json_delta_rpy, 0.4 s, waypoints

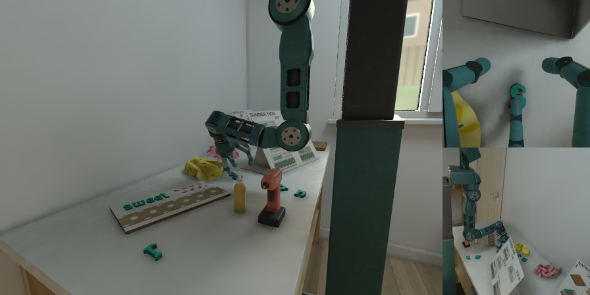R 318 -100 39, -28 -44 -86, -85 53 1, 74, tips 0 -46 152, 40 23 152, -38 22 153. Base. Camera -142 619 287, 60 -78 -19, -80 -61 -3

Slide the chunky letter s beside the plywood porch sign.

{"arm": {"position": {"x": -22.4, "y": 33.4, "z": -3.1}, "rotation": {"roll": -1.9, "pitch": 3.3, "yaw": 2.6}, "grip": 0.56, "thumb": {"thumb_x": 0.0, "thumb_y": 0.6, "thumb_z": -0.7}, "index": {"index_x": 0.0, "index_y": -0.2, "index_z": 0.1}, "middle": {"middle_x": -11.4, "middle_y": 6.6, "middle_z": -0.2}}, "base": {"forward": 0.4, "left": 0.0, "turn_left": 0.0}}
